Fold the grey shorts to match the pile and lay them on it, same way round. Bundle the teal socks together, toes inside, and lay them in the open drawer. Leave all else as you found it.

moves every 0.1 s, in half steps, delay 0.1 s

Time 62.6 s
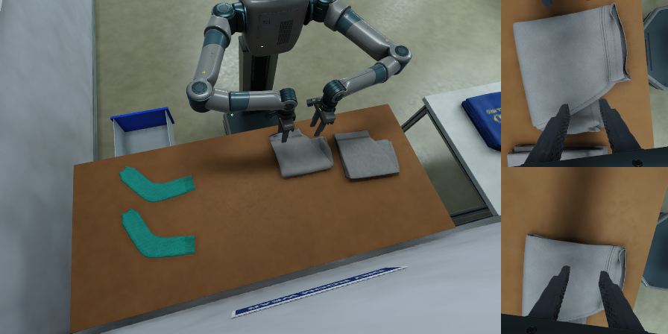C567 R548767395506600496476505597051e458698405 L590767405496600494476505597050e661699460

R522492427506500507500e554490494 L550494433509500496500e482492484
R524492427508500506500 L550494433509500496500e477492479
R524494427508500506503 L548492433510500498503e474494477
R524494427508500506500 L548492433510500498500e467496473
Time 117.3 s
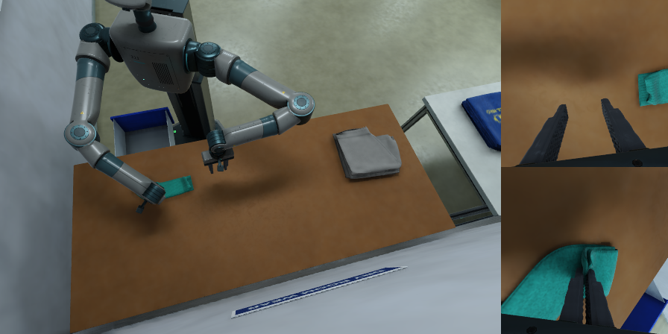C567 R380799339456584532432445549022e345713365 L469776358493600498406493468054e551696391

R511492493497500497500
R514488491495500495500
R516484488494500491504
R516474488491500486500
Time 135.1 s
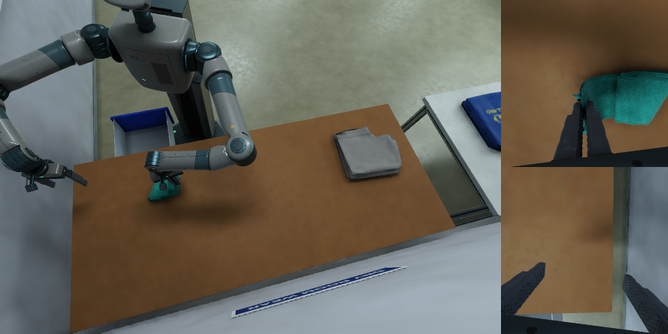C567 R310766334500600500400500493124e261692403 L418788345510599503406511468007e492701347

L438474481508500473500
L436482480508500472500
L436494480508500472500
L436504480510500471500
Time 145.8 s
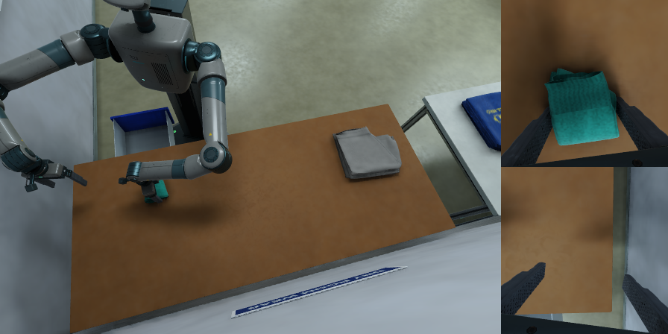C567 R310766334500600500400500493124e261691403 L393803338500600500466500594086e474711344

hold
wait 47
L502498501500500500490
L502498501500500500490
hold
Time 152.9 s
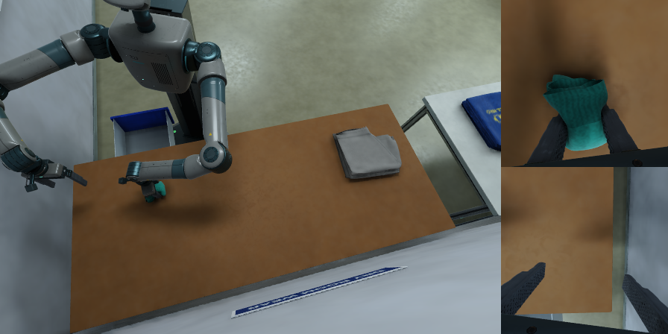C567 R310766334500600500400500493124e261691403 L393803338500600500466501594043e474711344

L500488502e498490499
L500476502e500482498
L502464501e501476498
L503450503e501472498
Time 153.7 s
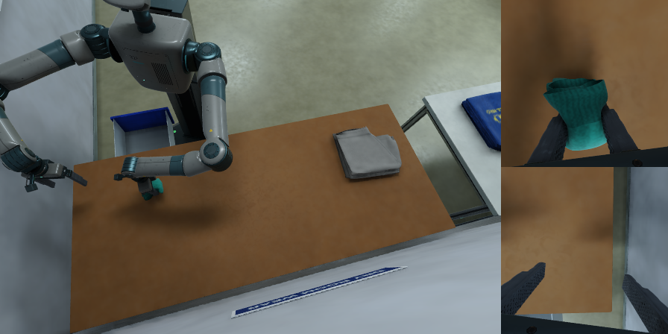C567 R310766334500600500400500493124e261691403 L393789338500600499466501594043e475702344

L500464508
L501484504
hold
hold
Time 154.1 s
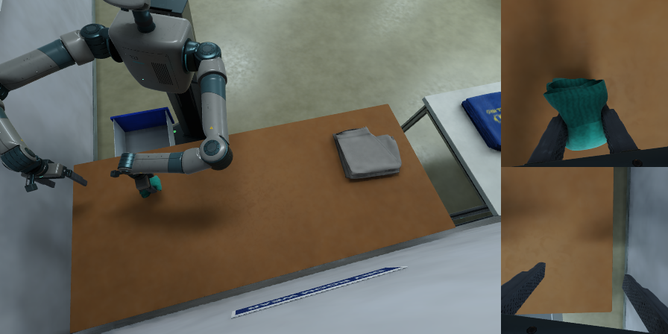C567 R310766333500600500400500493124e261691403 L392786339500600500466501594043e475699344

hold
B499500500
B498499500
B497498500
B496497500
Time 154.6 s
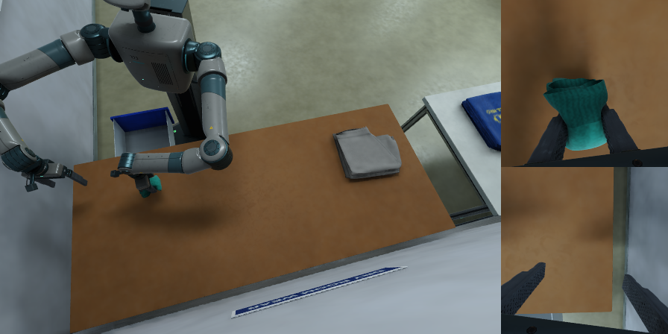C567 R309766335500600500400500493124e261691404 L392786340500600500466500594043e475699344

B495496500
B493496500
B492495500
B492495500
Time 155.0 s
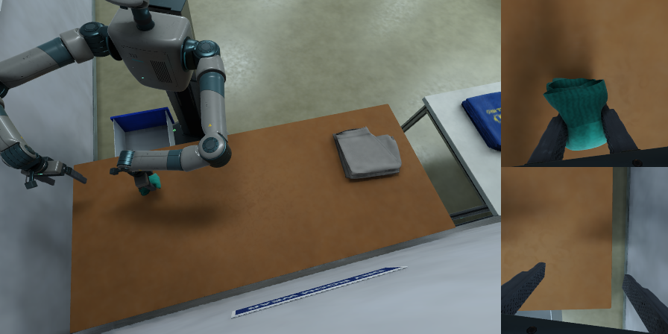C567 R308766337500600500400500493124e259691407 L391786343500600500466500594043e474699348

B492495500
B492495500
B492494500
B492494500
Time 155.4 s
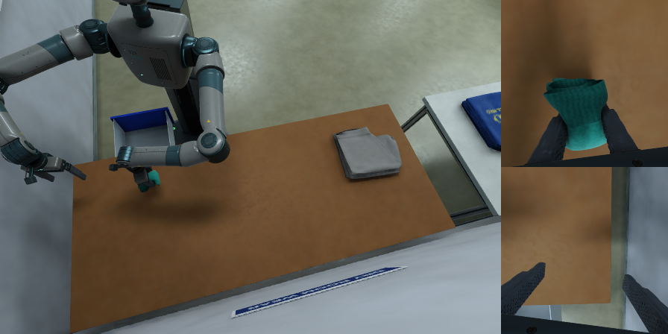C567 R306766341500600500400500493124e258691411 L389786347500600500466500594043e472699352

B492495500
B492496500
B493496500
B495496501
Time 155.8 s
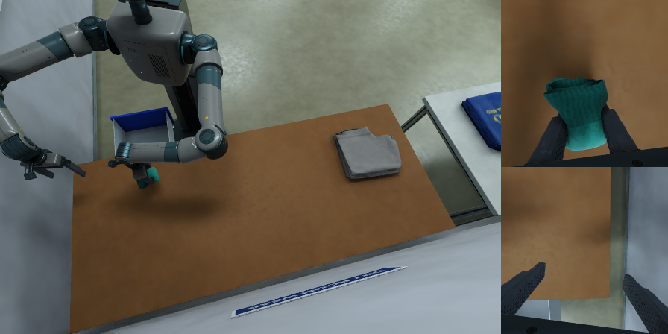C567 R305766345500600500400500493124e256691415 L388786350500600500466501594043e470699355

B496497501
B497498500
B498499499
hold
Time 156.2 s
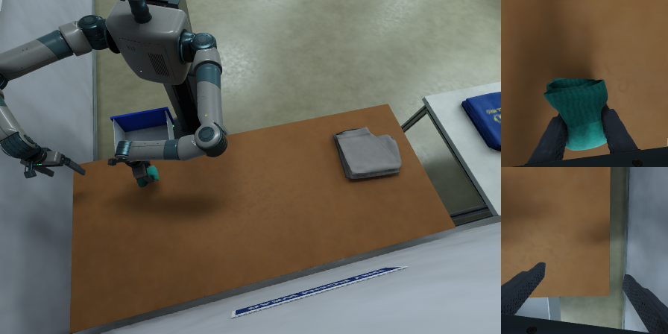C567 R304766347500600500400500493124e256691416 L387786352500600500466501594043e470699357

B499500500
B498499501
B497498500
B497498500
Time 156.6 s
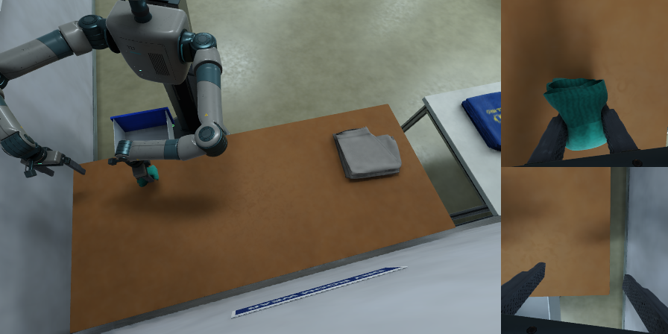C567 R304766348500600500400500493124e255691417 L387786353500600500466500594043e470699358

B496497500
B495496500
B494496500
B493496500
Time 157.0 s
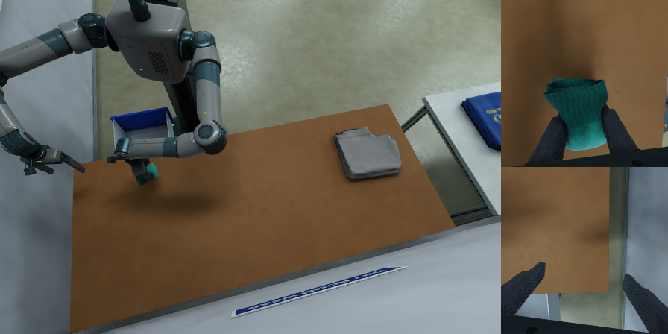C567 R303766350500600500400500493124e254691420 L386786355500600500466501594043e468699360

B492495500
B492495500
B492495500
B492495500
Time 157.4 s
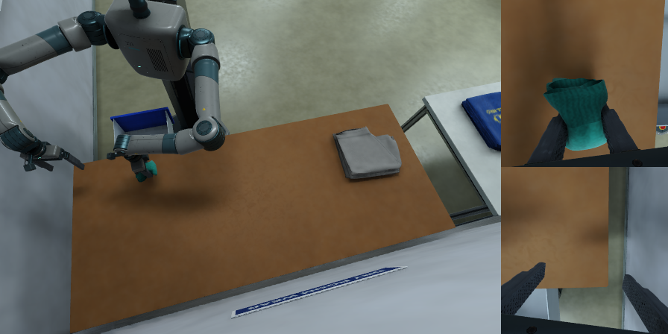C567 R301766354500600500400500493124e253691423 L384786359500600500466501594043e467699364

B491494500
B491494500
B492494501
B492495500
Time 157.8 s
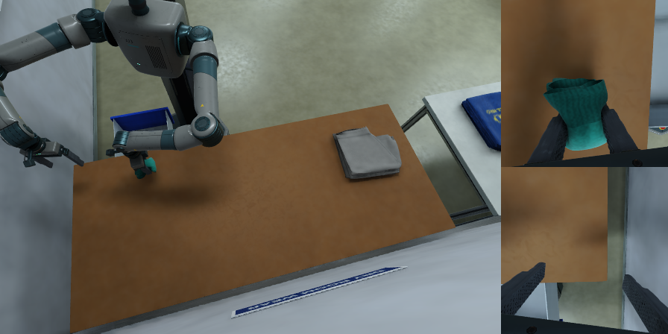C567 R300766358500600500400500493124e251691427 L383786363500600500465501594043e465699368

B492495500
B492495500
B493495500
B493496500
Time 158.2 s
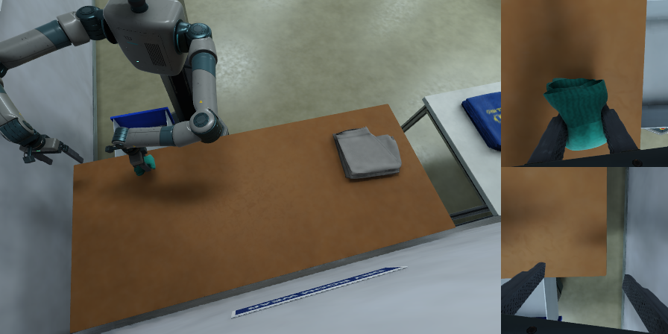C567 R298766361500600500400500493124e249691431 L381786367500600500465501594043e464699372

B494497500
B495497500
B496497500
B497498500
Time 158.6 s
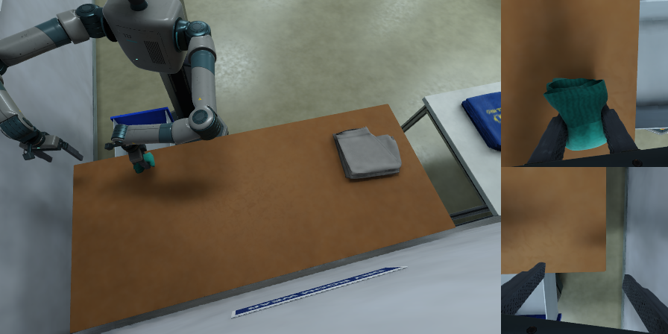C567 R297766364500600500400500493124e248691434 L380786369500600500465501594043e463699374

B498499500
hold
hold
B499499500
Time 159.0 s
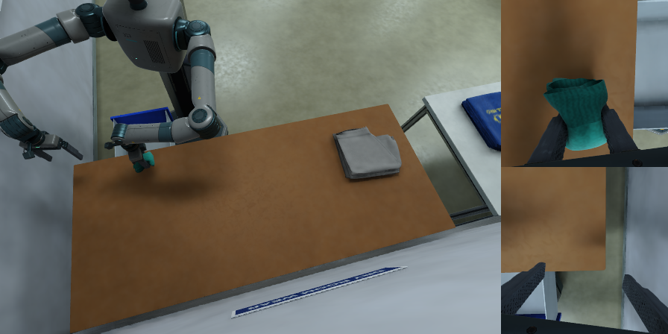C567 R297766365500600500400500493124e248691434 L380786370500600500465501594043e462699375

B497498500
B496497500
B495497500
B494496500
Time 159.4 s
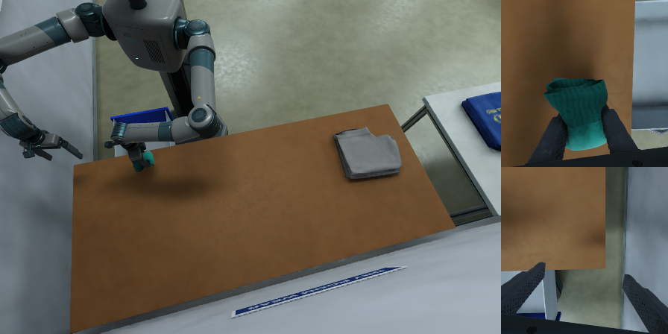C567 R296766366500600500400500493124e247691436 L379786372500600500465501594043e462699377

B493496500
B493495501
B492495500
B491495500
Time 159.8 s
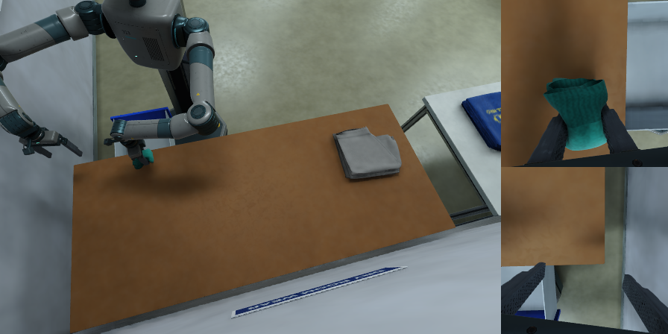C567 R295766370500600500400500493124e246691439 L378786375500600500465500594043e460699380

B491495500
B492494500
B492494500
B492495500
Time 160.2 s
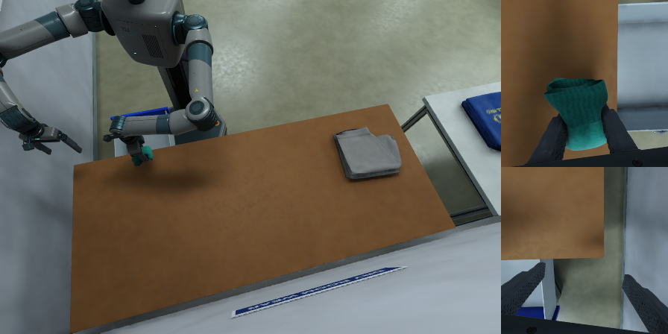C567 R293766374500600500400500493124e244691444 L376786379500600500465501594043e459699385

B493496500
B494496500
B495497500
B496498500
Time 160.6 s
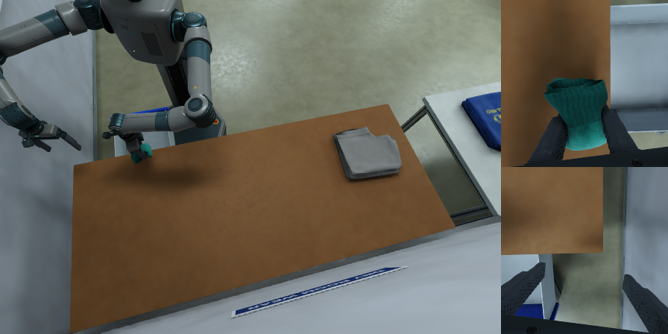C567 R292766377500600500400500493124e243691447 L375786383500600500465501594043e457699388

B497498500
hold
hold
B499499500
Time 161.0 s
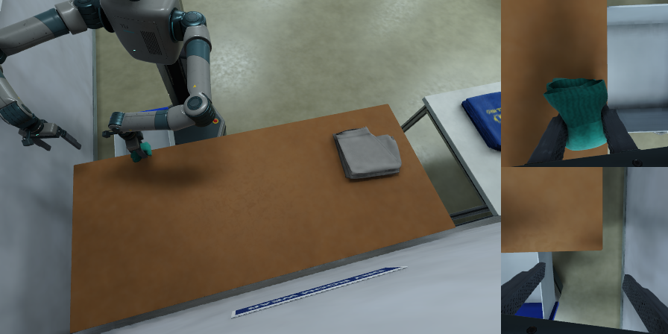C567 R291766378500600500400500493124e243691447 L374786383500600500465501594043e457699388

B498498500
B496498500
B495497500
B494496500
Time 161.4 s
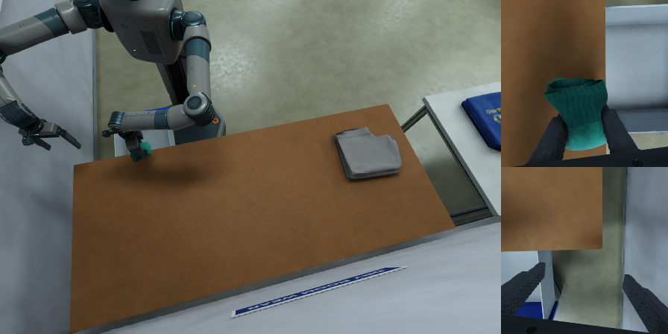C567 R291766380500600500400500493124e242691449 L374786385500600500465501594043e456699390

B493495500
B492495500
B492495501
B492495501
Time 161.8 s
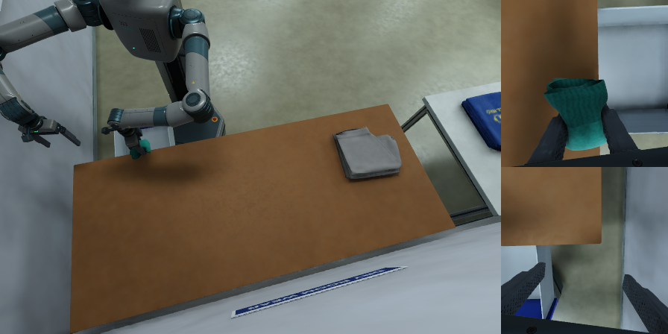C567 R289766383500600500400500493124e241691453 L372786389500600500465501594043e455699394

B492495500
B492495500
B492495500
B492495500
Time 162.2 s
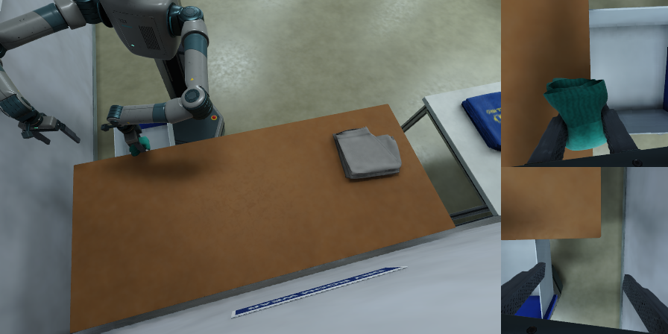C567 R288766387500600500400500493124e239691456 L371786393500600500465501594043e453699398

B493495500
B494496500
B495497500
B496497500
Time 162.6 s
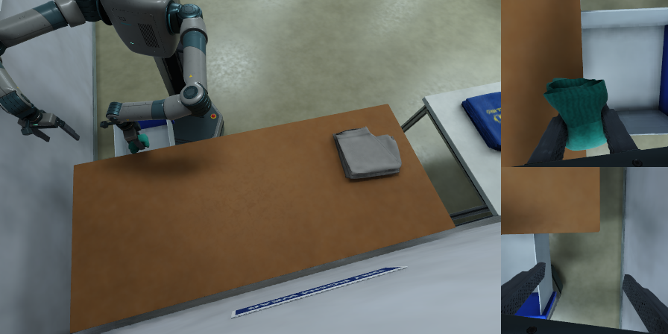C567 R286766390500600500400500493124e238691460 L369786396500600500465501594043e452699401

B497498500
hold
hold
B499499500
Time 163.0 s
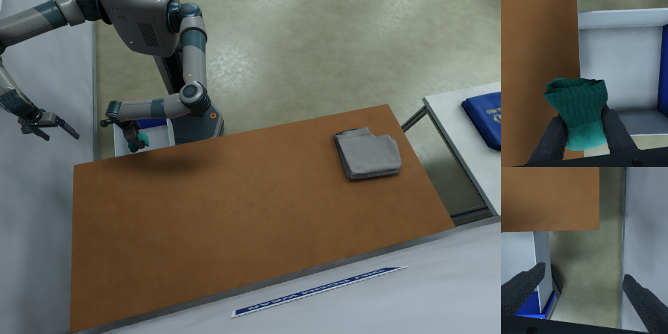C567 R286766391500600500400500493124e237691460 L369786396500600500465501594043e452699402

L502498501 B498498500
B496498500
B495497500
B494496500
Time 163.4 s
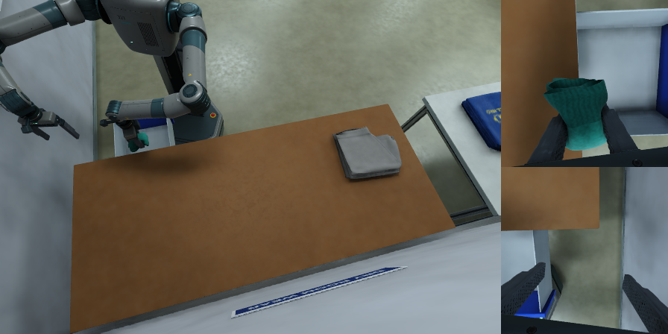C567 R286766393500600500400500493124e237691462 L368786398500600500465500594043e451699403

B493496500
B493495500
B492495500
B492495500
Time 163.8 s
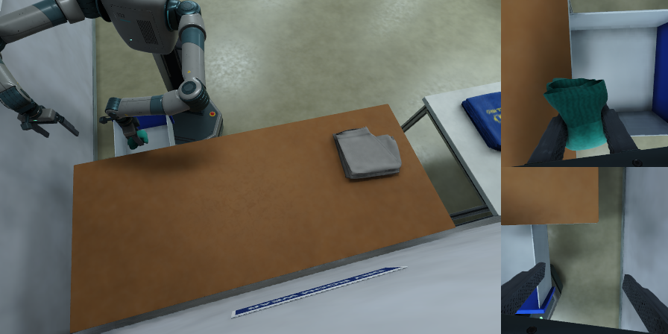C567 R284766396500600500400500493124e235691466 L367786402500600500465500594043e450699407

B492495500
B491494500
B491494500
B492495501
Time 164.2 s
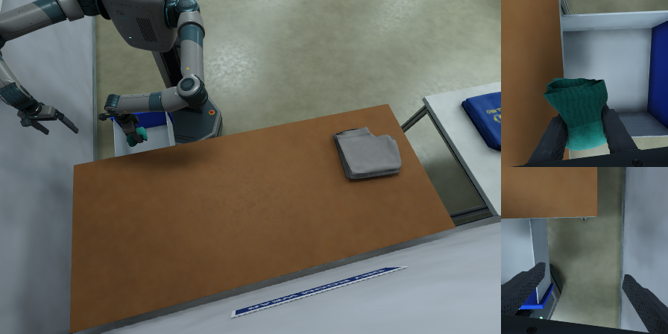C567 R282766400500600500400500493124e233691470 L365786406500600500465501594043e448699411

B493495500
B493496500
B494496500
B495497500
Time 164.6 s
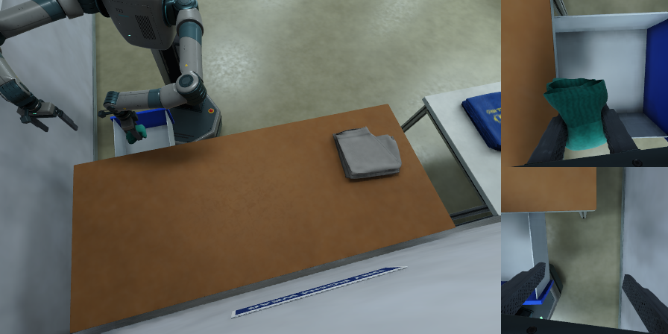C567 R281766404500600500400500493124e232691473 L364786409500600500465501594043e446699414

B496497500
B497498500
hold
hold
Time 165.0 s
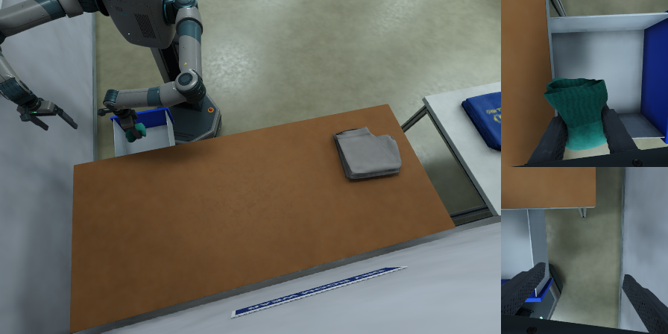C567 R280766405500600500400500493124e231691474 L363786411500600500465501594043e446699416

B499499500
B498499500
B496498500
B495497500
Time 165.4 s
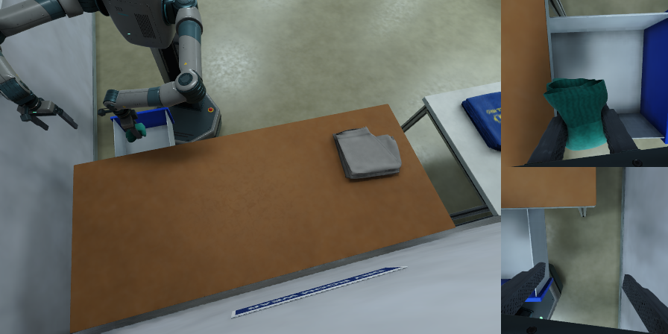C567 R280766406500600500400500493124e231691475 L363786411500600500465500594043e446699417

B494496500
B494496500
B493495500
B492495500
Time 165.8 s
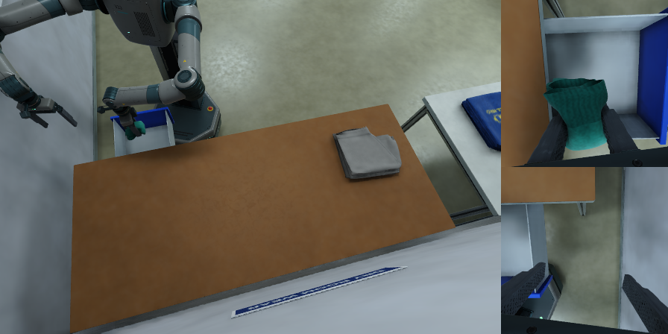C567 R279766409500600500400500493124e230691478 L362786414500600500465501594043e444699420

B492495501
B492495500
B491494500
B491494500
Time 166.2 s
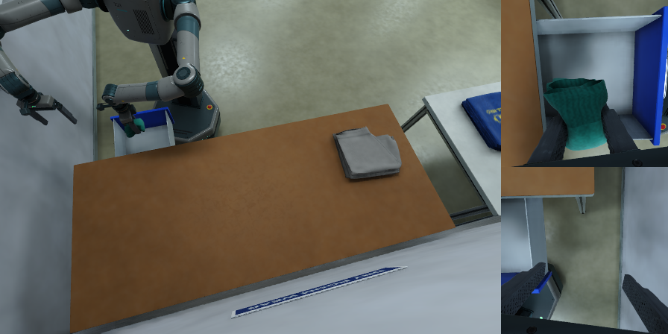C567 R277766413500600500400500493124e228691482 L360786419500600500465500594043e443699424

B492495500
B493496500
B494496500
B495496500
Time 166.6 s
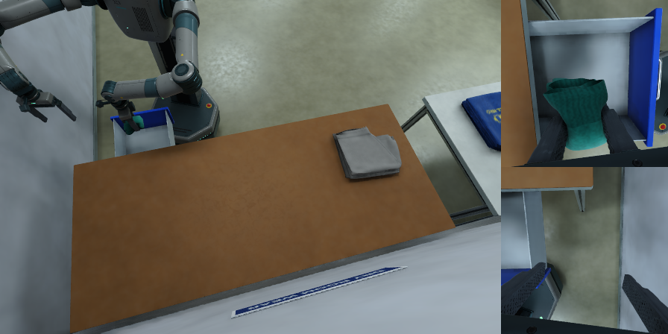C567 R276766417500600500400500493124e227691486 L358786422500600500465501594043e441699428

B495497500
B496498500
hold
B499499500
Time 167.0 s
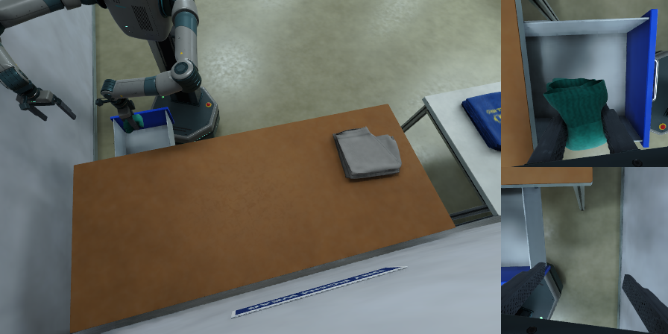C567 R275766418500600500400500493124e226691488 L358786424500600499465501594043e440699429

B498499500
B496498500
B496497500
B497497501
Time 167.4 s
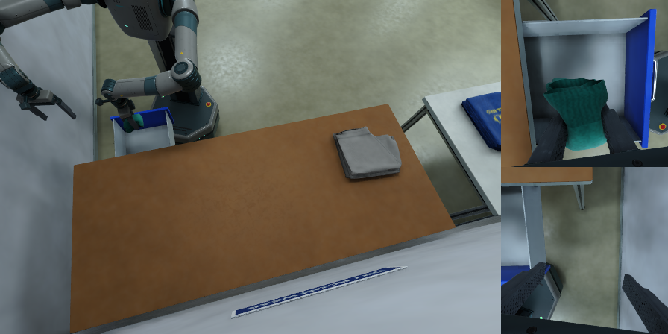C567 R274766420500600500400500492124e225691489 L357786426500600500465501594043e440699431

hold
hold
hold
hold
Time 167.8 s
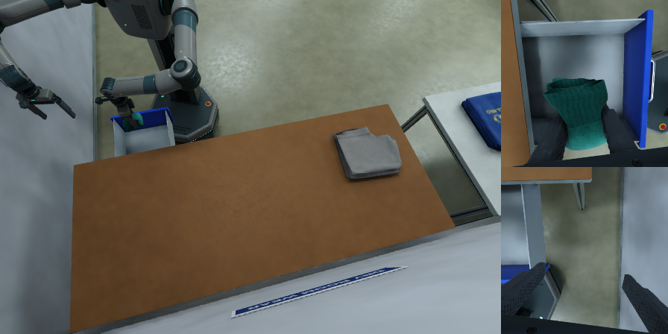C567 R274766420500600500400500492124e225691489 L357786425500600500465500594043e440699431

hold
hold
hold
hold
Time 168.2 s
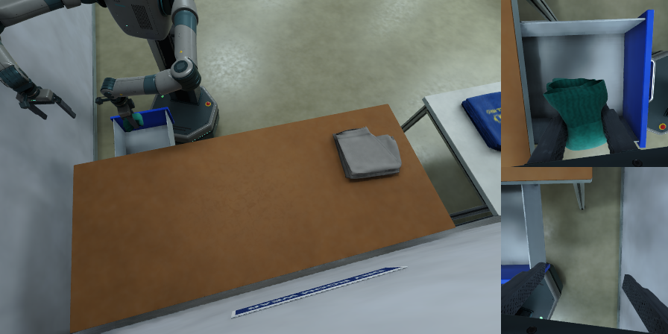C567 R274766420500600500400500492124e225691489 L357786426500600500465501594043e440699431

L500504502
L497528503500506500500
L492554502500510500500
L488576503500514500500
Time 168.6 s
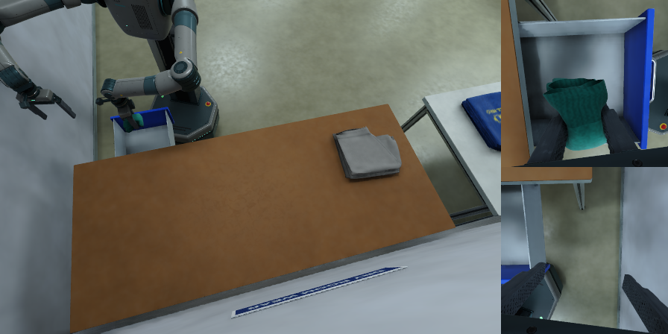C567 R274766420500600500400500492124e225691489 L356791426501600500468500595043e439702431

L488584501500514502500
L492586502500510502500
L495586503500508502500e481554504
L499586502e483552506
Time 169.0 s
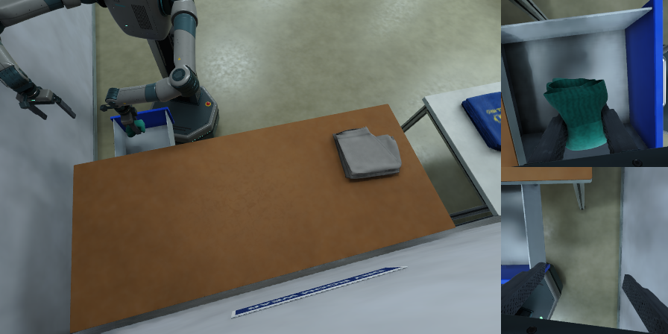C567 R274766420500600500400500492124e225691489 L355805426500600501474499596043e435711432

L500586502e485554507
L502588501498502500500e486558509
L500586502e484556510
L500586502e484556512
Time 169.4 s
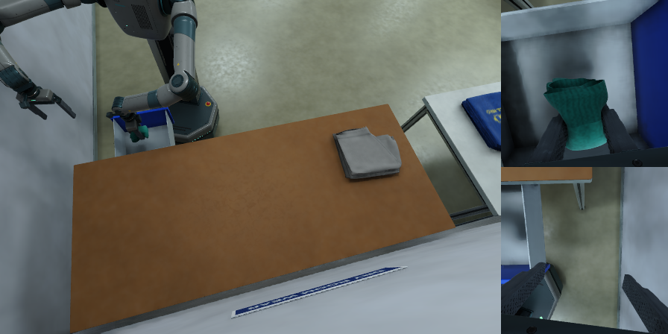C567 R274766420500600500400500492124e225691489 L354821426500600500475500597043e433720433

L502586501e482556512
L502584501e483554514
L502580500
L500570502
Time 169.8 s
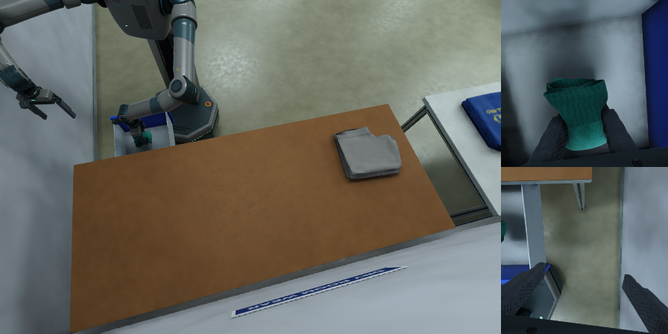C567 R274766420500600500400500492124e225690489 L354836426500600500475500597043e430729435

L500560502
L502550501498502500500
L502540501
L502524501
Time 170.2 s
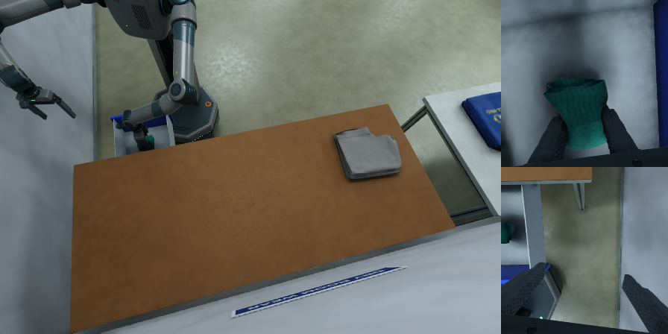C567 R274766420500600500400500492124e225690489 L354844426500600500476500597043e428735437

hold
hold
hold
hold
L502506501
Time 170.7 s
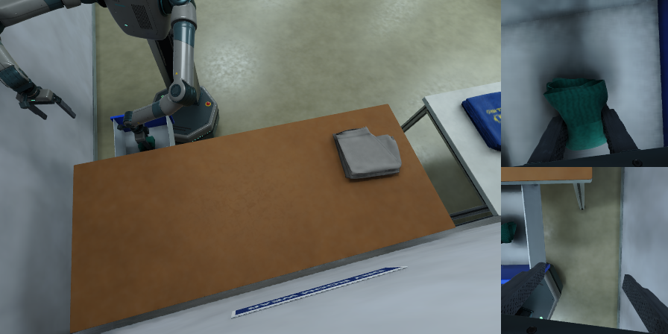C567 R274766420500600500400500492124e225690489 L354845426500600500476500597043e428736438

L502514500
L500520502
L500518502
L500512502
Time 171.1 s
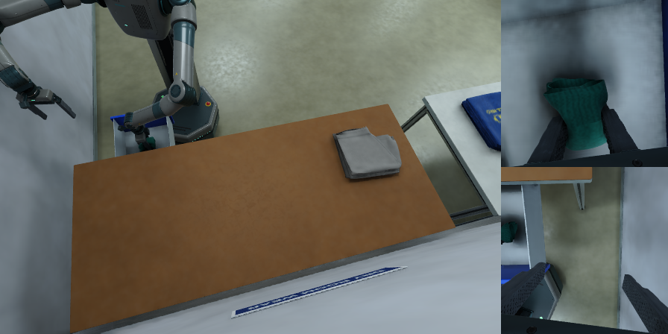C567 R274766420500600500400500492124e225690489 L354848426500600500476500597043e427738438

L502506501
hold
hold
hold
L502500501500500500513
